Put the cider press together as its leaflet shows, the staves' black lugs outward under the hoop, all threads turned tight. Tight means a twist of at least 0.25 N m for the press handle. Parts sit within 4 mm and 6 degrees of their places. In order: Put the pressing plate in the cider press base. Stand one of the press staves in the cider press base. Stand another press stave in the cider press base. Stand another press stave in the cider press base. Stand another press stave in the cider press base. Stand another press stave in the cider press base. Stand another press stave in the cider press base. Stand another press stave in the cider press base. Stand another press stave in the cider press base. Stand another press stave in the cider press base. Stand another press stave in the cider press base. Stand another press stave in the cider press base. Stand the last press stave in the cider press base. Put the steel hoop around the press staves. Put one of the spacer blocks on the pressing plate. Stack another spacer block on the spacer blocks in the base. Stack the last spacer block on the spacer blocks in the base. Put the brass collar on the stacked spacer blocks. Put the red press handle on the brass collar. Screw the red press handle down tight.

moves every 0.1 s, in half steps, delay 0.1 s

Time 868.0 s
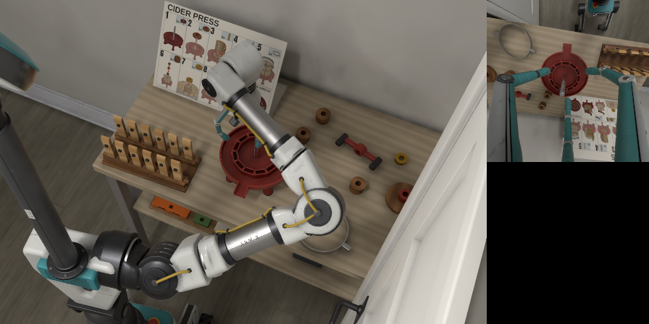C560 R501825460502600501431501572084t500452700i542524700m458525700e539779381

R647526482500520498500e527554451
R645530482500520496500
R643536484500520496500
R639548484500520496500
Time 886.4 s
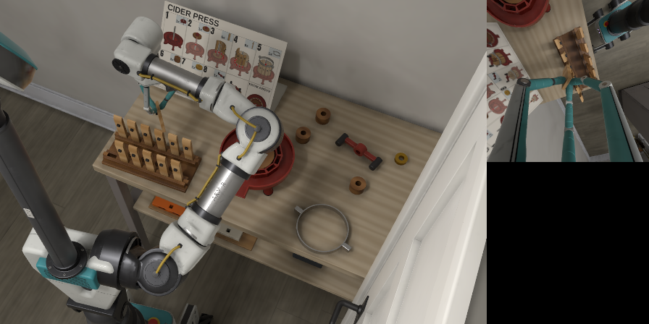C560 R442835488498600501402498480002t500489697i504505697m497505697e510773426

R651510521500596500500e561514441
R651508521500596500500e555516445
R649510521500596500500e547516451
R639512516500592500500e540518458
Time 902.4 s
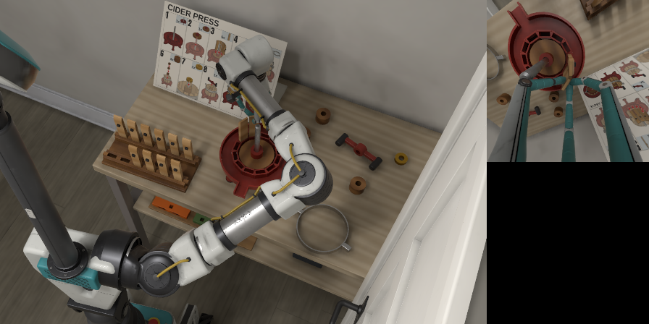C560 R507852491500600503486497599003t500490698i503506698m497506697e534781401

Rt500499500i501500500m499500500
R498500500t500499500i501500500m499500500
Rt500499500i501500500m499500500
Rt500495500i506502500m494503500
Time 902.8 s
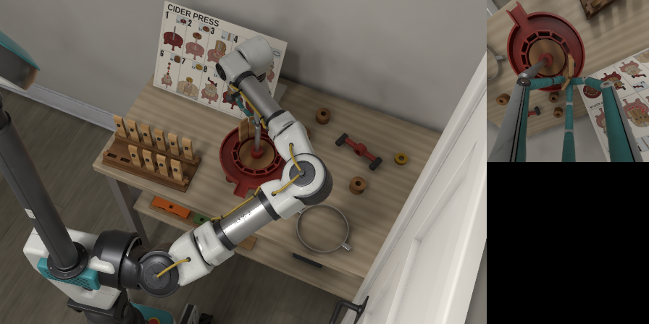C560 R507853491500600503486497599009t500487698i506508698m494508698e534781401

Rt500493501i510503501m490503501
Ri509502501m491502502
Rt500495501m495500501
Rt500496501
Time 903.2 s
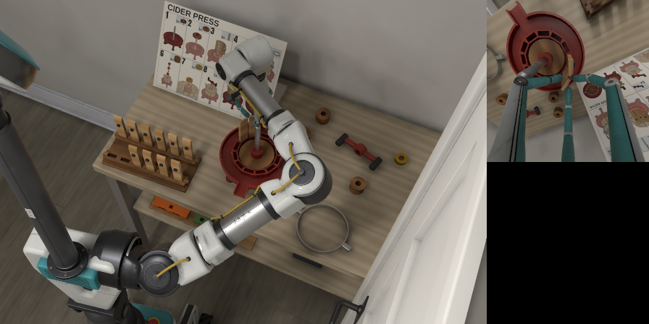C560 R507853492500600503486497599023t500481699i515510699m485510699e534781401

hold
Rt500496500
hold
R498494498
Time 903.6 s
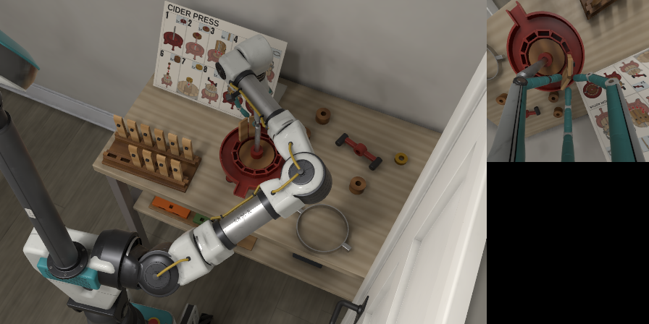C560 R507853492500600503486497599026t500479699i516510699m484510699e533781401

R498476496t500497501
R498450496502502500500t500497501
R496420498502504500500t500499500e488472495
R490402497500510500500t500503500e480462501
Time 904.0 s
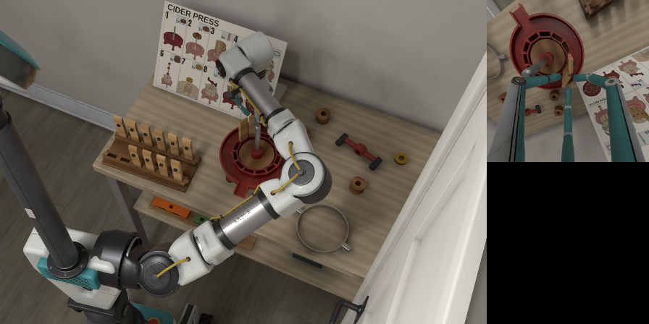C560 R508848492500600503487497599028t500476700i516510699m484510699e533781401

R460402494500516500500t500504500e474454504
R427416486498520500500t500502500i499499500m501499500e469454510
R391448478498520500500i502500501m499500501e469458512
R369480474498520500500e471468516
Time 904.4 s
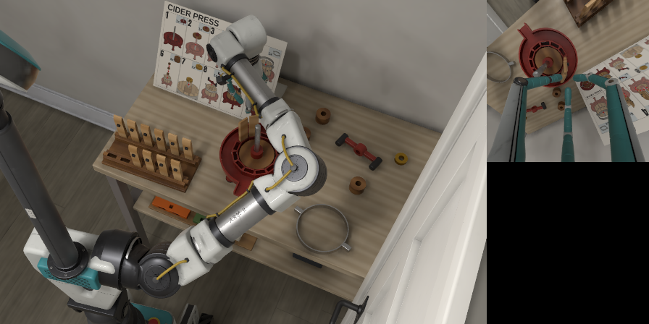C560 R503834491500600503494497600026t500480700i516510699m484510699e529773401

R359508474500520500500e471474520
R359526472498520500500m499500500e471478524
R359536472498520502500e466478530
R361540472498518502500e462478534
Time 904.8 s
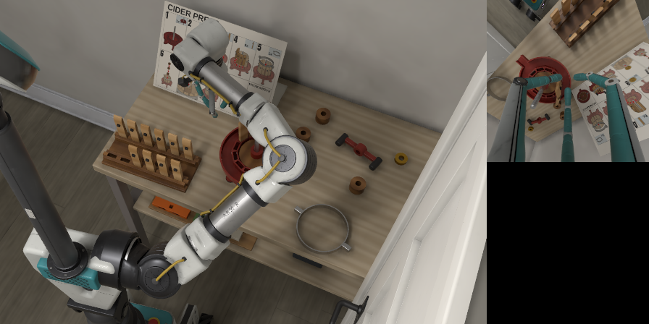C560 R478835486501600502508498600028t500479700i518510700m483510700e523767405

R361544472500518502500e458480538
R361544472500518502500e452480541
R361544472500520502500e445480545
R363544474500520502500e437480548
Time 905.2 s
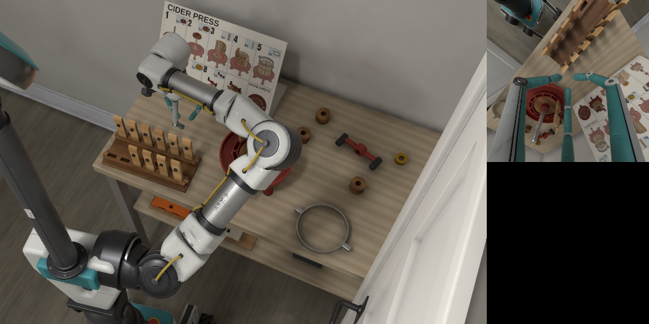C560 R457841482501600501517498599028t500479700i518510700m482510700e515762411

R363544474498520502500e431482550
R367544474498518502500e429486550
R381546475500516502500e433490546
R401546478500514502500e444496541
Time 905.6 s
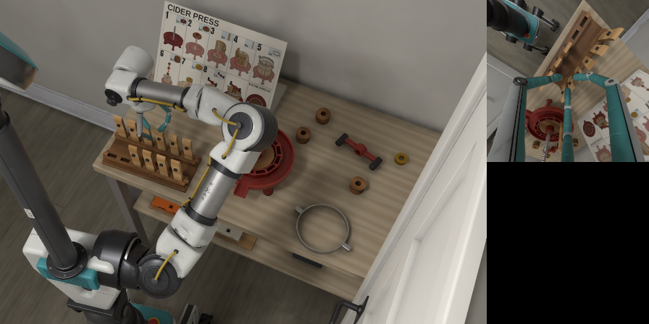C560 R432850477501600500530499596028t500479700i518510700m482510700e502758420

R425544484500512502500e454500533
R443540487500510502500
R466526492
R482512495
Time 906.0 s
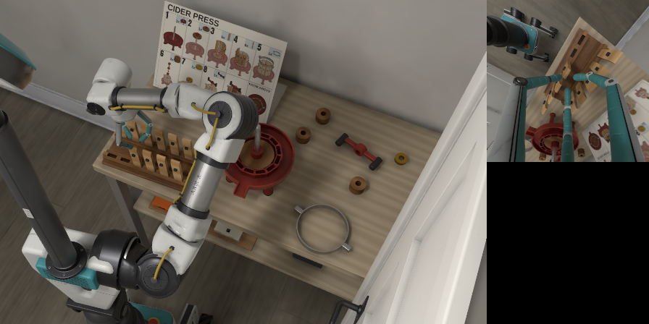C560 R420857475501600500536500593028t500479700i518510700m482510700e492757426

hold
hold
hold
hold
hold
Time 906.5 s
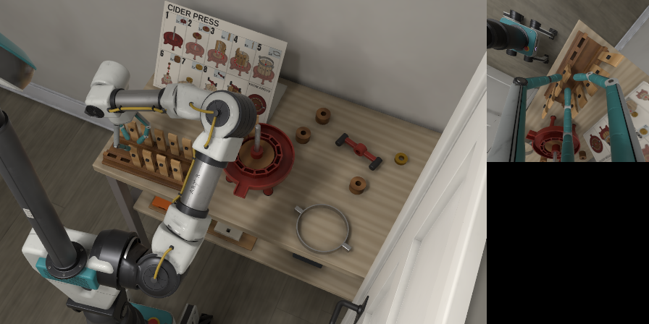C560 R418859475500600500537500593028t500479700i518510700m482510700e491758427

R498514500
R498528500500502500500
R500538500
R500538500
R498534498500502500500
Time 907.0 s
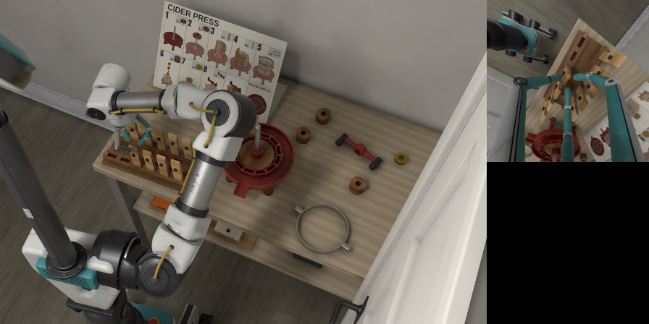C560 R418862475500600500537500593028t500479700i518510700m482510700e491759428

R498530498t500503500i496498500m503498500
Rt500505500i495497500m505497500
R498508498500500500500t500505500i494497500m505497500
Rt500505500i495497500m505497500
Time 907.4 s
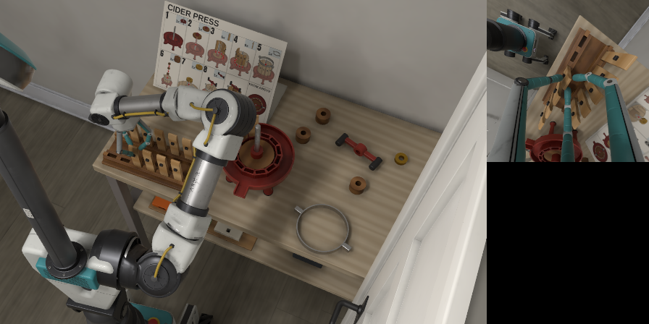C560 R419868475500600500538500592021t500482700i515508700m485508700e491761430

Rt500505500i495497500m505497500
Rt500501500i494497500m505497500
Ri499499499m506497499
Rm506496499
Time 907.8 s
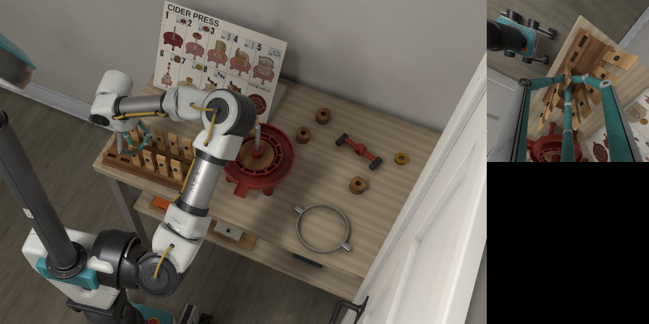C560 R419868475500600500538500592011t500486700i509506700m490506700e491761430

Rm505496499
Rt500509497i491494497m508494496
Rt500525490i471483486m527483485
Rt500539481i457475472m542474471
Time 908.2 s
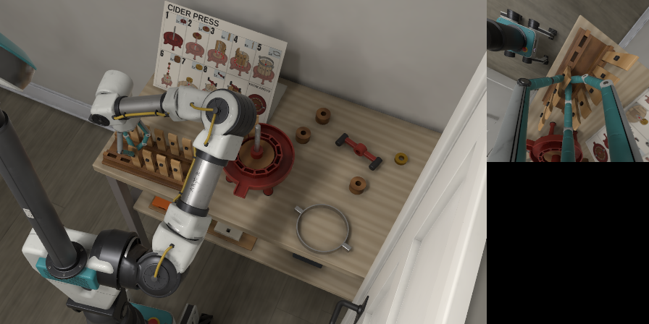C560 R419868475500600500538500592007t500485700i507505699m496504700e491761430

R496494500t500543478i453472466m546470465
R496476500t500541479m546470465
R496452498m546470465e503484484
R498420498e505474474
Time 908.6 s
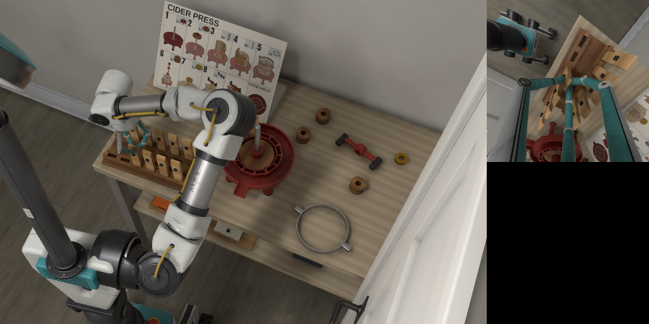C560 R419867475500600500538500592002t500488698i504505698m497505699e491761430

R498396498e506468466
R498370498e504464462
R502360500498496500500e504466462
R520370505498480500500
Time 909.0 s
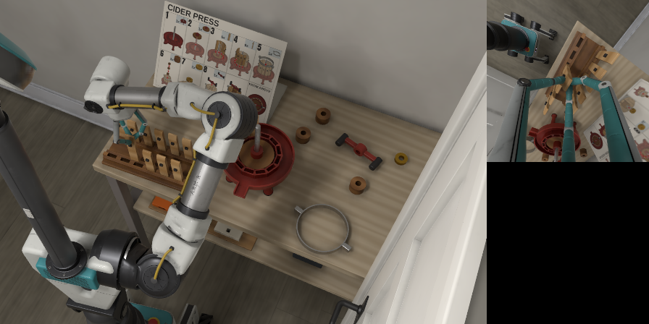C560 R419852475500600500538500592002t500489698i504505698m498505699e492756425

R543396513500460500500
R573438522500434500500
R594472529500416500500e574550494
R608494532500404500500e580562497
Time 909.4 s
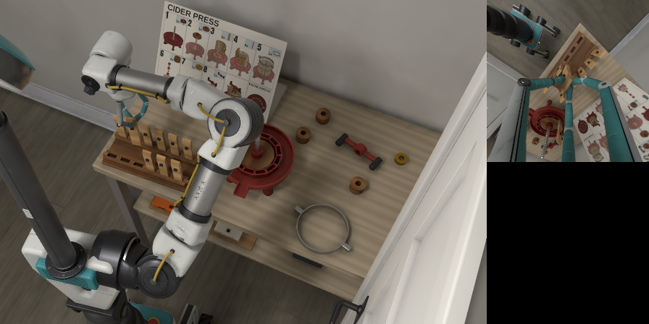C560 R425833477499600500519500598002t500489698i504505698m498505699e497755420

R612500535500400500500e579564493
R614504535502398500500e573568492
R612504535502398500500e567566490
R612506535502398500500e559562489
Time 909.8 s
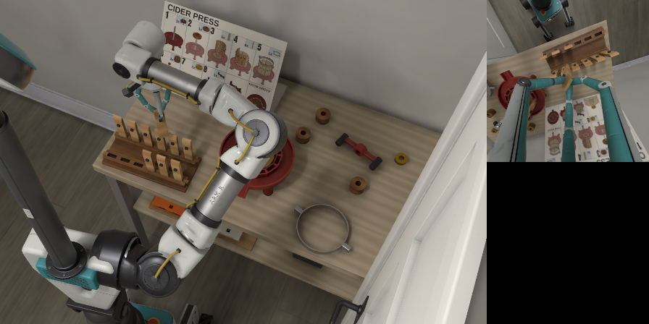C560 R444833483498600500463499593002t500489698i504505698m498505699e511765419

R612504535502398500500
R612504535502398498500
R612504537502398498500
R612504537502398500500e532548494
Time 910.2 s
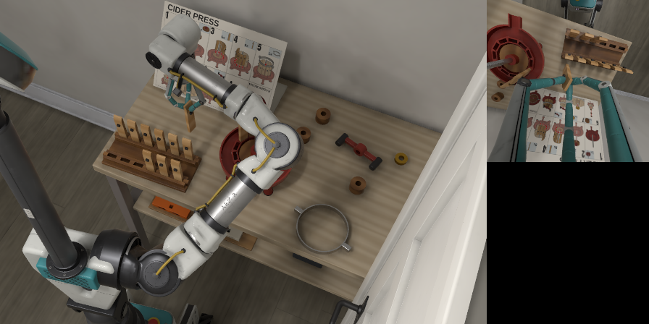C560 R463834489497600500417498556002t500489698i504505698m498505699e520775417

R612504535500396500500e526542494
R614502535502396500500e522538495
R614504535502396500500e516534501
R612502537502398500500
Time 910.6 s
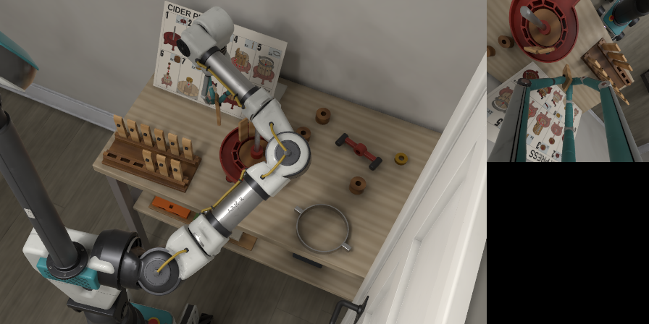C560 R483835496497600498400497500002t500489698i504505698m498505699e525783416

R612504535502398498500
R611504526502398498500
R607510516502398500500
R597516492502400500500e521524485
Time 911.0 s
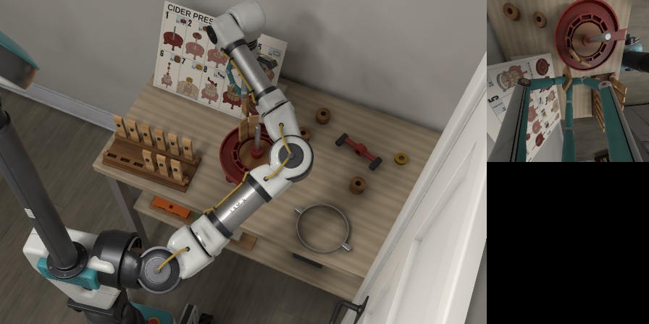C560 R500836501497600498413496450002t500489698i504505698m498505699e526788417

R580526471502408500500
R551534457500434498500
R523540455500464498500
R504530468
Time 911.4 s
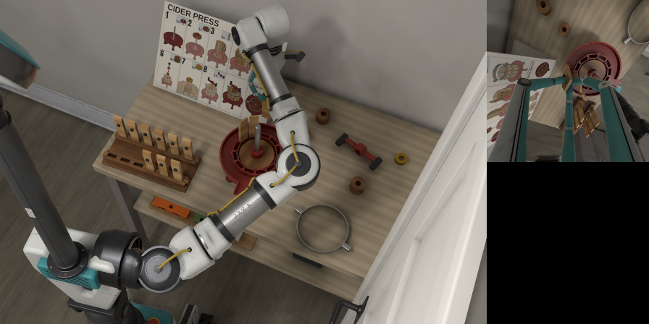C560 R518840499498600497457496410002t500489698i504505698m498505699e531793413

hold
hold
hold
hold
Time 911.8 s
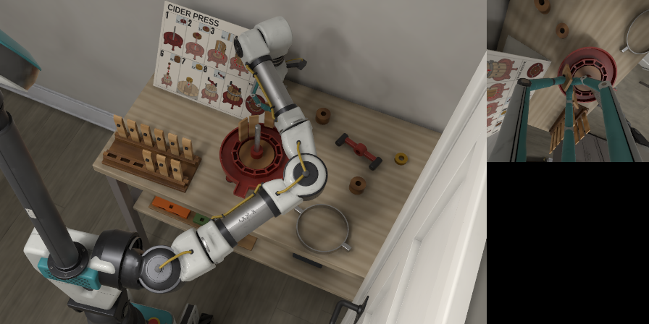C560 R519844495499600497463497407002t500489698i504505698m498505699e534795409

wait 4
R493500488500504502500
R487502477498506502500
R484504467498508502500
R482506465498506502500
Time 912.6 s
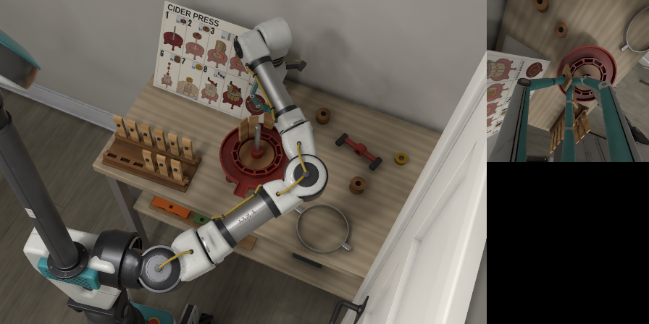C560 R518845494498600496461496408002t500489698i504505698m498505699e535795408

R484508473
R489508483
R492508492498500500500
R496510496
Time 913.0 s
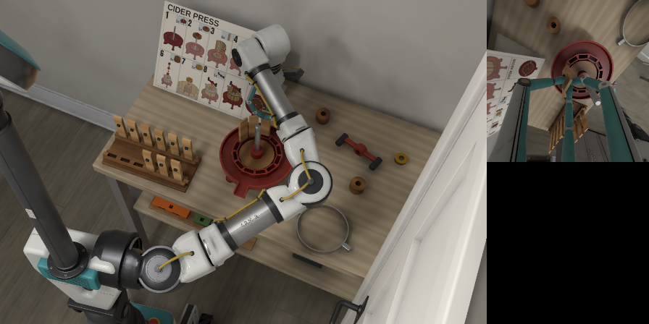C560 R516846489497600496459495409002t500489698i504505698m498505699e537797405

R496512498
R498512498
R498508498
hold
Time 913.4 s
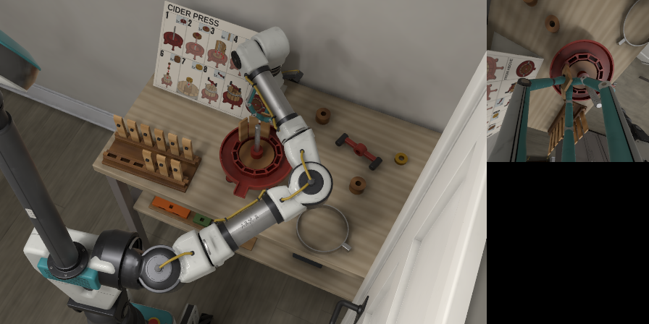C560 R516849489497600495459494409002t500489698i504505698m498505699e537798405

hold
R496498498
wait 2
R496506498
R498514498
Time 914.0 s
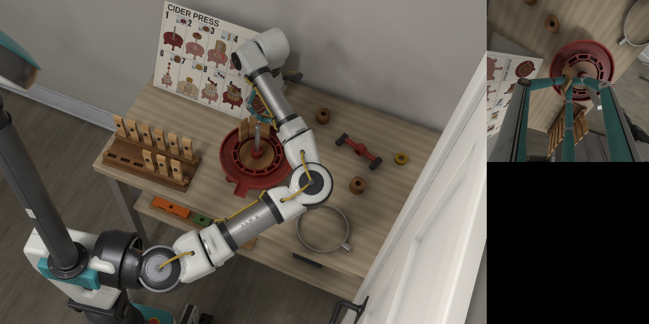C560 R516850489497600495459494409002t500489698i504505698m498505699e537798405

R498518498
R498516500t500530486i464477477m536476476e502504494
R496508498t500511496i487492494m513491494
Rt500499500i500500501m499500500
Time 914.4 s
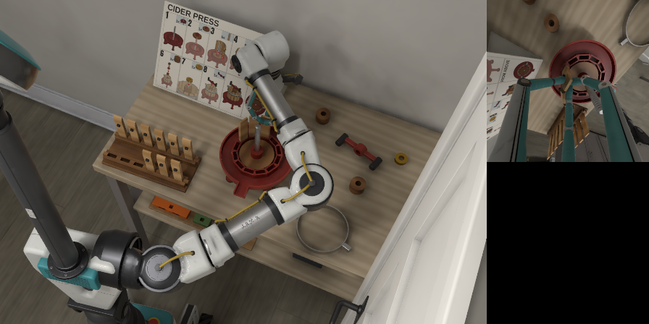C560 R516853489497600495459494409002t500489698i504505698m497505699e538799405

R496500496t500499500i501500500m499501500
Rt500499500i501500500m499501500
Rt500499499i501500499m499500499
Rt500495500i506503500m495502500
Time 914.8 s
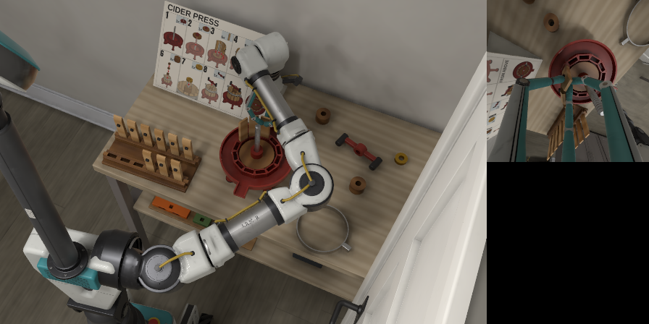C560 R516853489497600495459494409008t500486698i506506699m495507699e538799404

Rt500492501i510504500m490503500
hold
Rt500498501i505501500m494501500
Rt500502501
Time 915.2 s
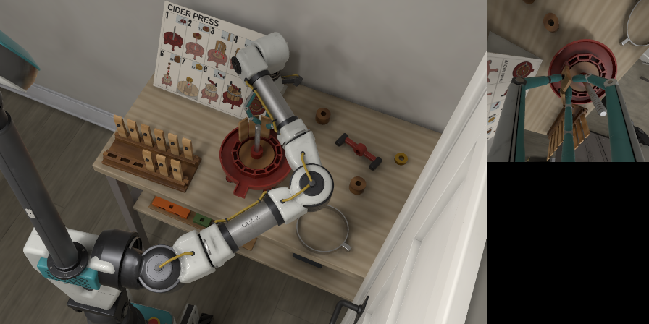C560 R516853489497600495459494409025t500478699i515510699m486510699e538799404

R496496498t500503500
Rt500502500
hold
R496494498
R496474498
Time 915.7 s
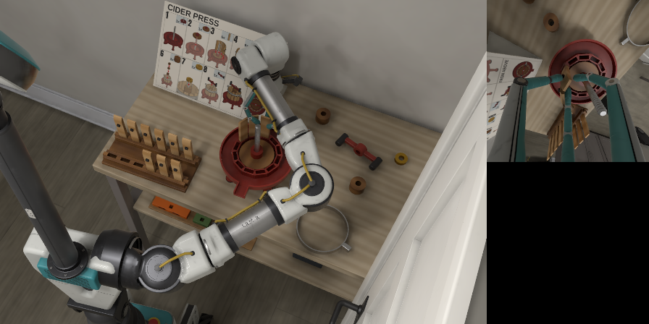C560 R516853489497600495459494409026t500481699i517510699m484510699e538799404

R496450498500504500500
R496424498502524500500
R496408498502550498500e488460503
R486406493502572498500e484438497
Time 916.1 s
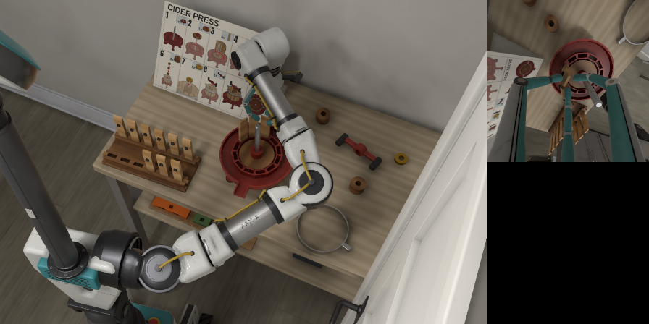C560 R515847489497600495455494411026t500481699i517510699m484510699e537796405

R469414490500584498500e482436493
R441440485500592498500e486450493
R415464479500594498500e490464491
R397486476500594498500
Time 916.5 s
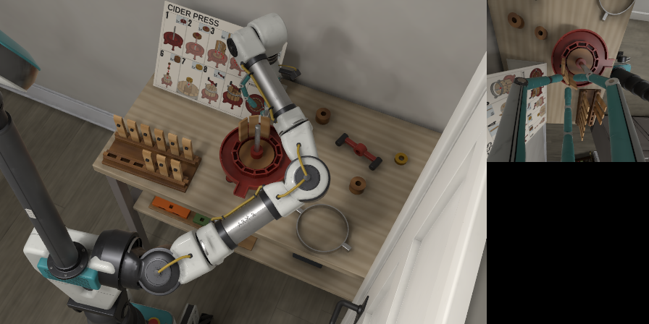C560 R511833488496600497421496439026t500481699i517510699m484510699e534786404

R389496476500594498500t500499500i501500500m499501500
R385506473500594500500
R385514475500596500500m499500500e488476501
R387522475500596500500e484472505
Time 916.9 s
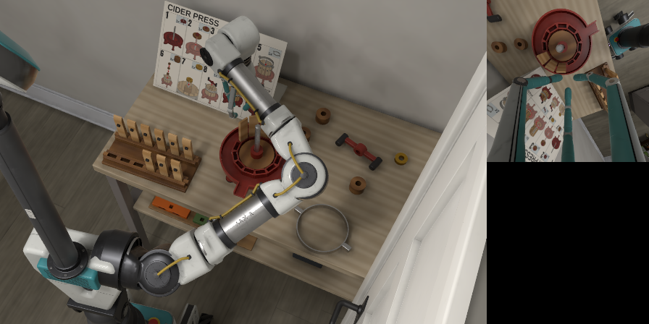C560 R494832484497600500401497490027t500480699i517510699m483510699e533782403

R389526476500596500500
R389532474498594500500
R391538476498594502500
R391540476498594502500e469470524
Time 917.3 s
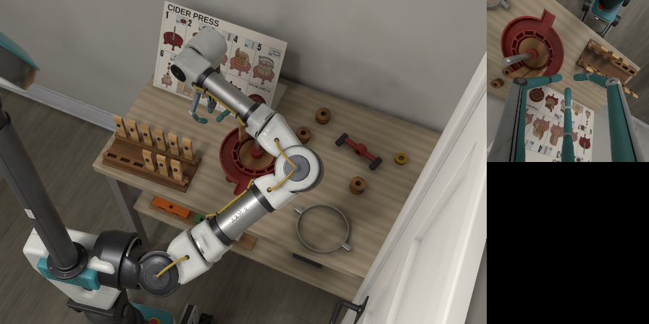C560 R475836480498600501410498544027t500480699i518510699m483510699e529776405

R391540476500594500500e462466526
R391540476500596500500e454460529
R391542476500596500500e450464533
R391542478498596500500e444460535
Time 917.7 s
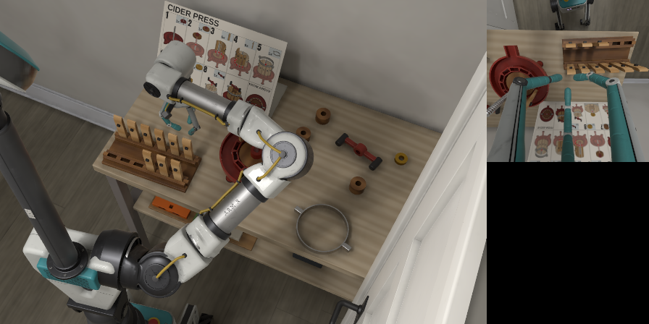C560 R457844476500600501447499584027t500480699i518510699m483510699e522770410

R393542476498594500500
R401544478500590500500
R411546479500584502500
R429544484500572502500e450478525
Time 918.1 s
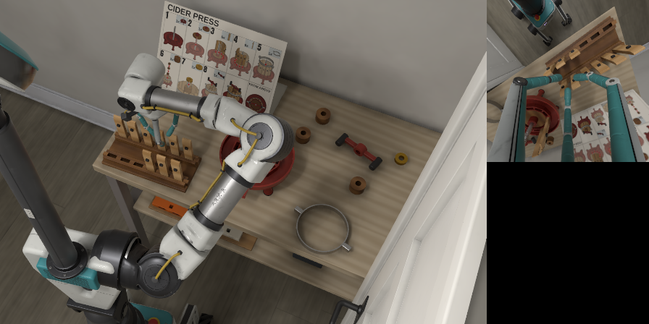C560 R442850473501600500492500600027t500480699i518510699m482510699e510763417

R447540487500558502500
R466526492500536502500
hold
hold
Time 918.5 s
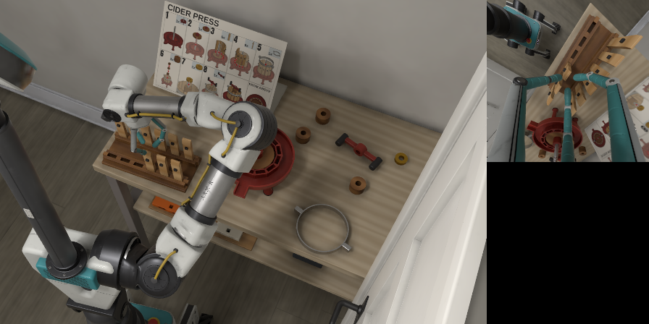C560 R430858470501600500534500594027t500480699i518510699m482510699e502759421

R498498498500502500500
hold
hold
hold
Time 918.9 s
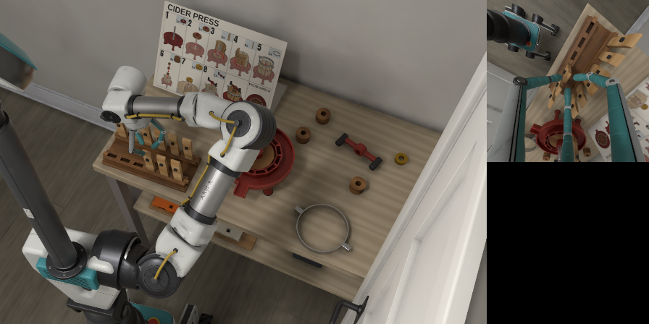C560 R429859470500600500537500593027t500480699i518510699m482510699e502759422

R498512500
R498528500500502500500
R498538500
R500538500500504500500
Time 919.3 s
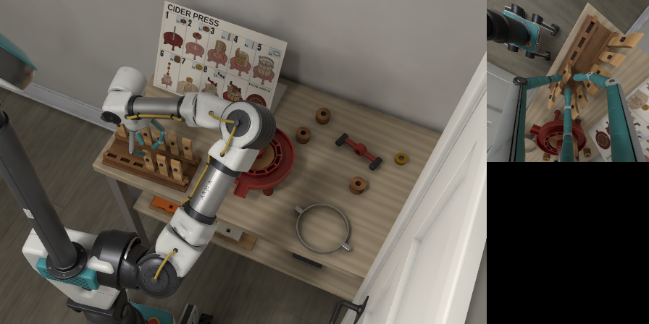C560 R429861470500600500537500593027t500480699i518510699m482510699e502760422

R498534498
R498528498t500502500i499499500m502499500
R498518498t500505500i497498500m504498500
Rm504498500
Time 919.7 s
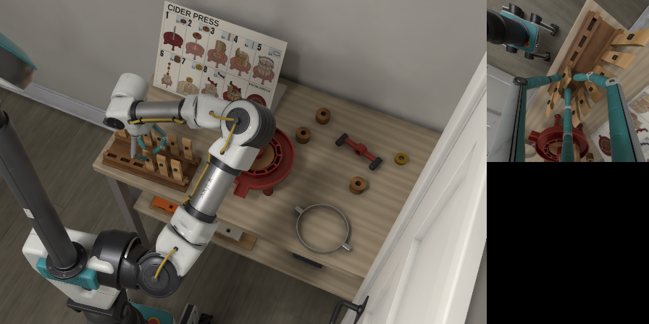C560 R429867470500600500539500592027t500480699i517510699m483510699e502763425

R498502498t500504500i497498500m504498500
Rt500504500i497498500m504498500
Rt500504500i497499500m504498500
Rt500499500i497498500m504497500
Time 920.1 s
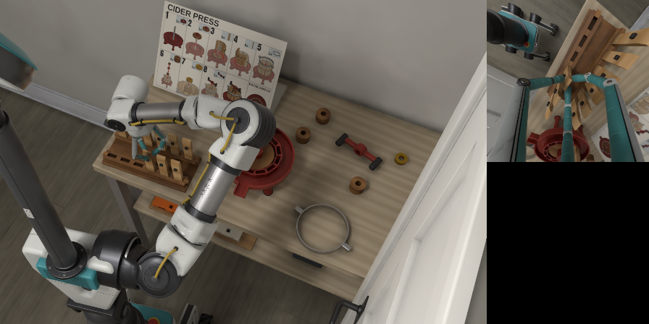C560 R429868470500600500539500592016t500486699i514507699m488507699e502763425

Rt500499500i497498501m499500500
Ri497498501
Ri496498500
Ri495497500
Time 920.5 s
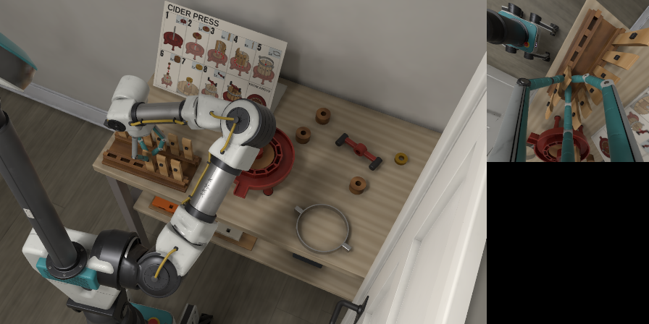C560 R429868470500600500539500592014t500485700i510506700m489507700e502763425

Rt500508497i491494496m509494496
Rt500525490i473483485m529483486
Rt500538481i459474471m543475473
R496494498t500542478i457470468m541473471
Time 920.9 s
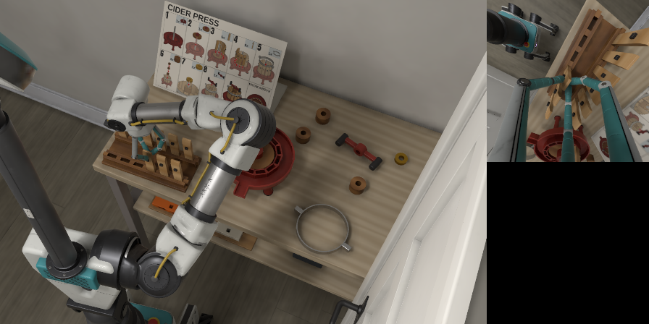C560 R429868470500600500539500592004t500487699i504505698m495505697e502763425

R496476498t500540480i455471467m543473470
R496454498t500539481e505484482
R498426500e506474472
R498404498m542472470e504470468
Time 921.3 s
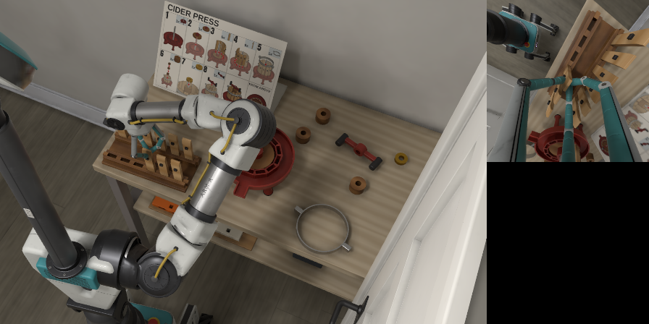C560 R429865470500600500539500592003t500489697i503505698m496505697e502762424

R496382500e502466464
R500368500500498500500e502466462
R516370505500488500500e510476463
R537386514500472500500e524494469
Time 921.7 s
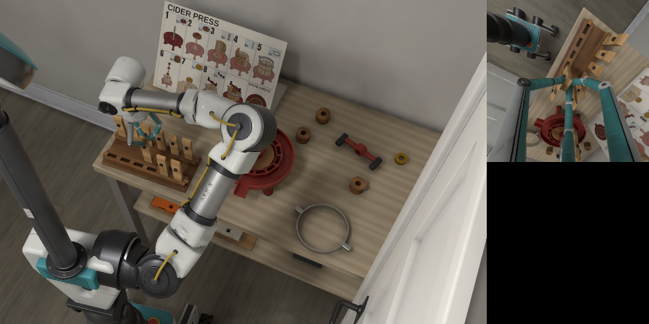C560 R429848471500600500539500592003t500489697i503505698m496505697e502756418

R572426528500448500500e547524481
R602464542500426500500e567552490
R623492551500412500500e576570494
R631502554500406500500e572574494
